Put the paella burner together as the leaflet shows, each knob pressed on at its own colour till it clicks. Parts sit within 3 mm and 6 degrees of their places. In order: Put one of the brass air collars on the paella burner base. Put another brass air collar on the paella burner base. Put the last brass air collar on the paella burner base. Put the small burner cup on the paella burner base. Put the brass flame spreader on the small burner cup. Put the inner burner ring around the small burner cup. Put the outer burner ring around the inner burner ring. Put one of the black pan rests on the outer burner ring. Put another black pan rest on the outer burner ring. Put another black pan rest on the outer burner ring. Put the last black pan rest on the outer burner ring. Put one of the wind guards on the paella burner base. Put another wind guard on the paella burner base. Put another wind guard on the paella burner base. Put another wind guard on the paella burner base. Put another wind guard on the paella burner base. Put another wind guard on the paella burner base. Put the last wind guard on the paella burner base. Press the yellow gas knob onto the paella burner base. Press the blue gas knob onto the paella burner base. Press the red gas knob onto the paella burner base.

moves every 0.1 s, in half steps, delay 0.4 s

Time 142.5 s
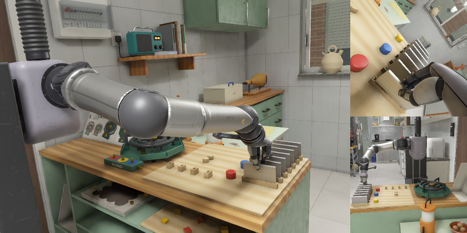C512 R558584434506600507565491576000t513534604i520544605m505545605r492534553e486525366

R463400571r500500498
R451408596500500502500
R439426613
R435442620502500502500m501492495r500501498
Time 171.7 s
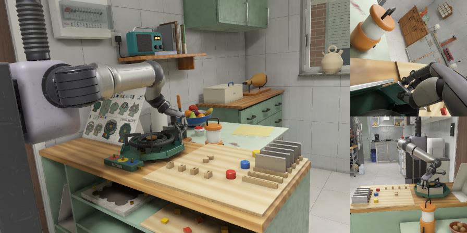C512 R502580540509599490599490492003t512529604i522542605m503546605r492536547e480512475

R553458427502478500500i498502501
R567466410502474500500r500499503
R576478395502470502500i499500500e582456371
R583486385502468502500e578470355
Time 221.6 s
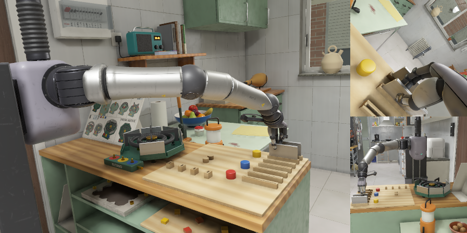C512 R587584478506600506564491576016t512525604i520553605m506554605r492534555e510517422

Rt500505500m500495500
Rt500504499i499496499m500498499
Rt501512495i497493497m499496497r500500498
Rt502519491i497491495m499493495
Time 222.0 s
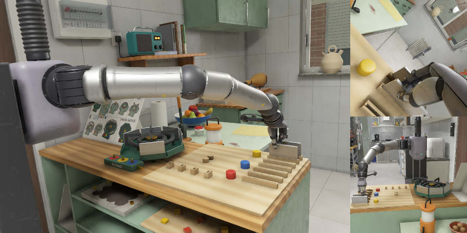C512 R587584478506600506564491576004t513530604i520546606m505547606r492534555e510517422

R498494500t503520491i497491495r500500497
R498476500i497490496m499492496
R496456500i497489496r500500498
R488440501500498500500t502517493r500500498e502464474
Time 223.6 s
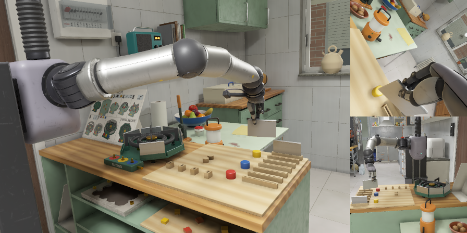C512 R567561484505600507538491592000t512533604i519543606m504544605r492534548e508502406

R349492544500434498500
R349496546500432498500
R349498546502432498500
R349498544502432498500
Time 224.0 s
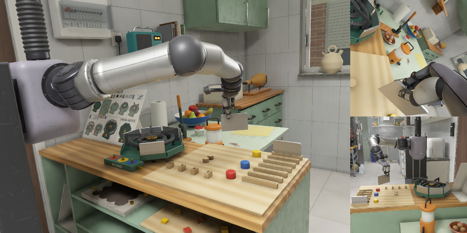C512 R544556491504600509502491600000t512533604i519543606m504544605r492535547e507501401

R349498544502434498500
R349498544502434500500
R349498544502434500500e505496571
R349500544502434500500e502498583
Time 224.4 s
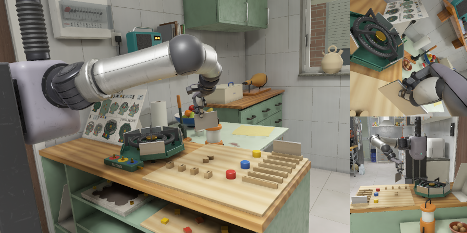C512 R519555498502599510464491593000t512533604i519543606m504544605r492536547e507500403

R351500544502434498500e500502590
R351498544504434498500e493500602
R351498544504434500500
R351504544504434500500
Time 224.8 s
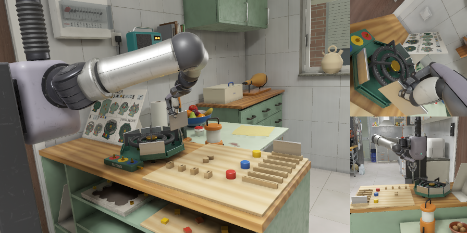C512 R494555505499599512432491572000t512533604i519543606m504544605r492536547e508498413

R353510543504434500500
R364516540504440500500
R380522535502448500500
R407528526502460500500
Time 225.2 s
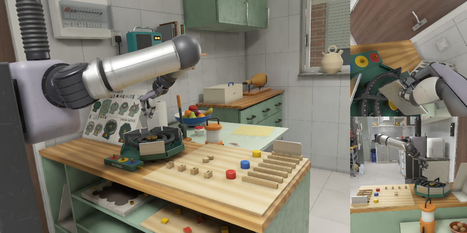C512 R469555513495599512409491541000t512533604i519543606m504544605r492536547e507498430

R434534518502472500500
R461544508502484500500
R480556504
R492564501e497544514
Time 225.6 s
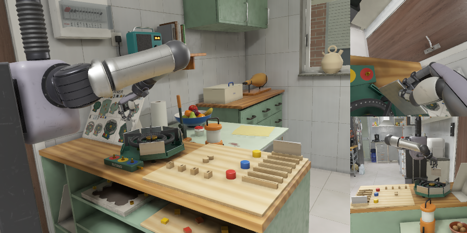C512 R446558520491599511401490506000t512533604i519543606m504544605r492536547e501500450

R498562500e499540508
R498542500
hold
hold
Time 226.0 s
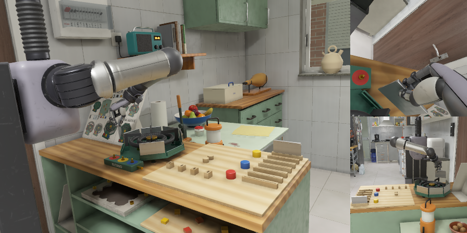C512 R437565522490599510401490493000t512533604i519543606m504544605r492536547e496504458

hold
hold
hold
hold
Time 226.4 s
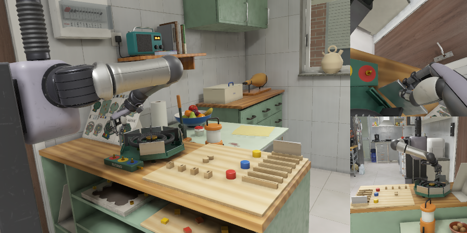C512 R437573522490599510401490493000t512533604i519543606m504544605r492536547e496510459

R500500500
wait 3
R498500498
R500502498
R502506496
R504508496500502502500t502518493i498489495r499501500
R504510496
R502508496
R500506498502502500500
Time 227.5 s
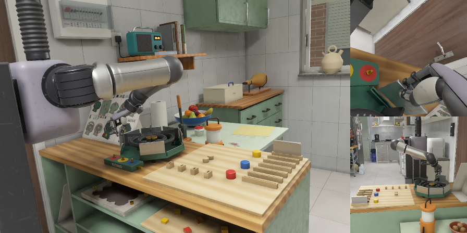C512 R437574522490599510401490493000t512533604i519543606m504544605r492536547e496510459

R498504500
R498504500
R498506498
R498508498
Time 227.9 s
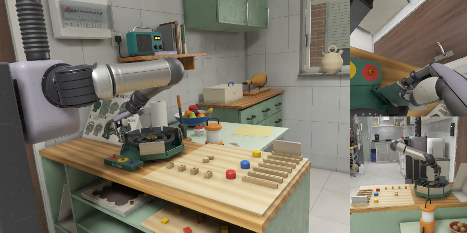C512 R438575521489599510401489494000t511533604i522541605m504544605r491537547e497511458

R498506496
R499506494498500500500t504519492
R498498500500500500500
hold
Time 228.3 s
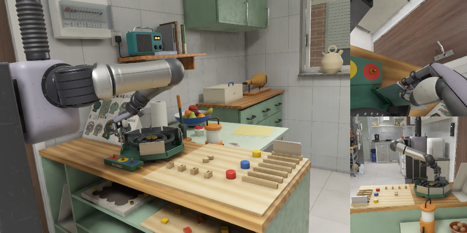C512 R438576521489599511401489494000t511533604i522541605m504544605r491537547e497511458

hold
hold
hold
Rt505519492i495491496m500490495
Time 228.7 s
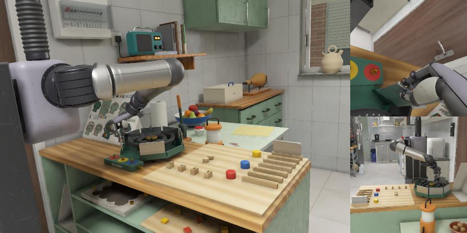C512 R438577521489599511401489495000t510533604i522541605m504545605r491537547e497511458

hold
R498494500
R498490500
R498488500
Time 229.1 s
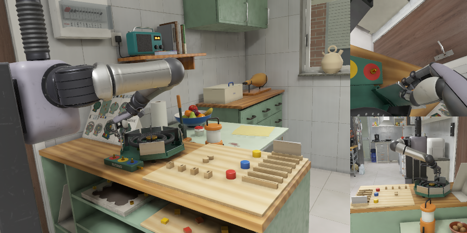C512 R438576521489599511401489495000t510533604i522541605m504545605r491537547e497511458

R498488500
R498490500
hold
hold
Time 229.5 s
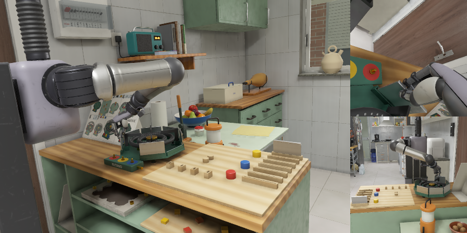C512 R438576521489599511401489495000t510533604i519542605m503544605r491537547e497511458

hold
hold
R498502498504504500500
R498506496508508503500
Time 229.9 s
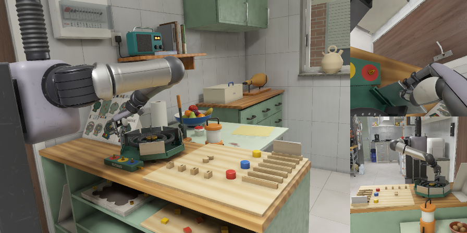C512 R438574521489599511401489495000t510533604i519542605m503544605r491537547e497510458

R498508496
hold
R498504498
R498504500
R498506500
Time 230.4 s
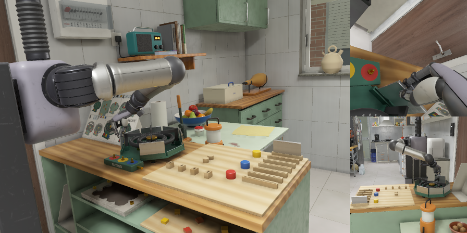C512 R438575521488598514401488497000t510533604i519542605m503544605r491537547e498510457

R498506498
R498506496
R499504494
R498504498496500498500
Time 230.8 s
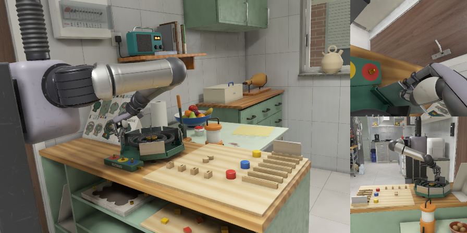C512 R438576521488598515401488498000t510533604i519542605m503544605r491537547e499511456

R498504502492500499500
R497506506490500499500
R497510506492500499500
R498510504494500499500
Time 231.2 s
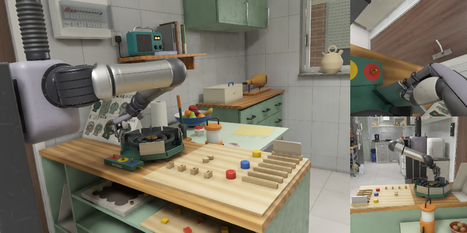C512 R438577520488598515401488498000t510533604i519542605m503544605r491537547e499512456

R498510502496500500500
R498510500
R498510500
hold
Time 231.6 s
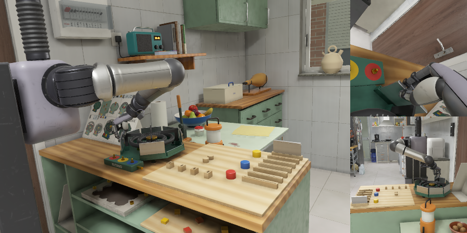C512 R438579521488599510401489498000t510533604i519542605m503544605r491537547e498512458

hold
Rt505518493m501490494
Rt503509497i499495498m501495497
Rt500499500i500501500m501500500
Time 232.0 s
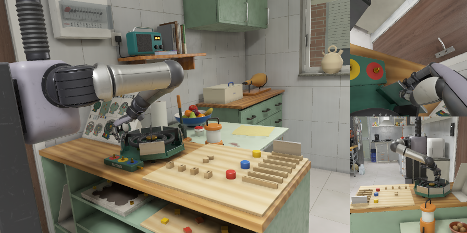C512 R438580521488599509401488498000t510533604i519542605m503544605r491537547e497513459

R498498500t500498500i500502500m500502500
R498496500t500497500i500503500m499503500
R498490500t500497500i500504500m499504500
R498484500t501493500i500510500m500507500r500499502
R498470500t502495500m502507500r500499504
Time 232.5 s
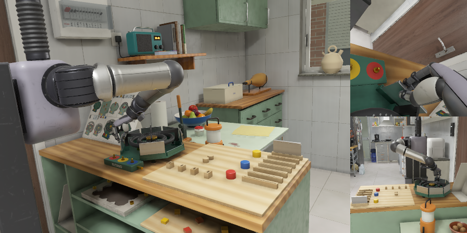C512 R438581521488599509401489498000t510531604i519543606m503545605r491537547e497513459

R498456500i501506500r500499505
R498446500r501499505
R498444500t501500500m501501500r501499504
R496460500r500499503
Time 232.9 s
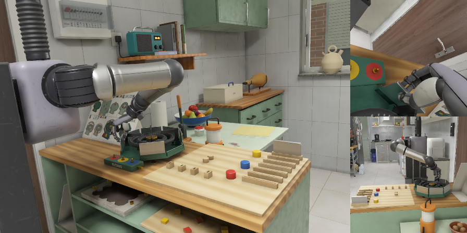C512 R438579521488599509401489498011t510526604i519550605m502550605r491536548e497513459

Rm501500500r500499502
hold
Rr500500501
hold
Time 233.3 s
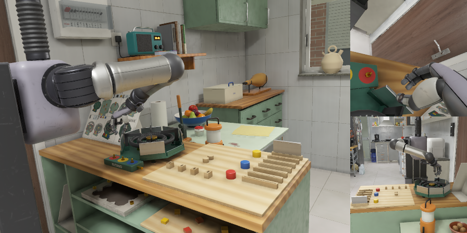C512 R438570521489599509401489498017t512525604i520554605m505554605r492535553e497508458

hold
B500496500
B500484500
B500468500
B500455500
